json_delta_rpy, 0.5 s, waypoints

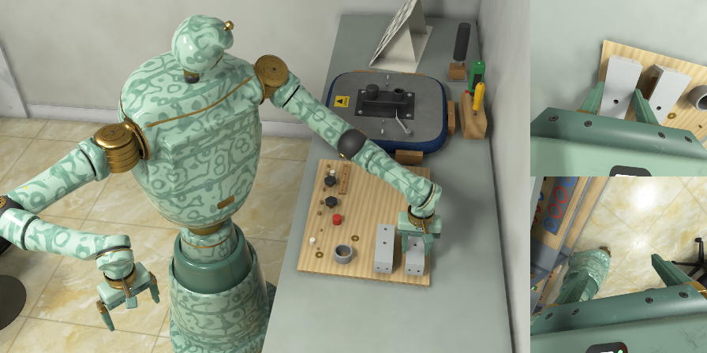R 359 -407 202, -1 0 -100, 0 -100 0, 110. L 591 327 76, 0 1 -100, -76 -65 -1, 49. Base. Camera 1277 -639 1367, -62 43 -66, 61 79 -6

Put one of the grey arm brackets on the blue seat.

{"right": {"position": {"x": -0.7, "y": -0.3, "z": 0.2}}, "left": {"position": {"x": -54.5, "y": 46.5, "z": 81.6}, "grip": 0.36}}
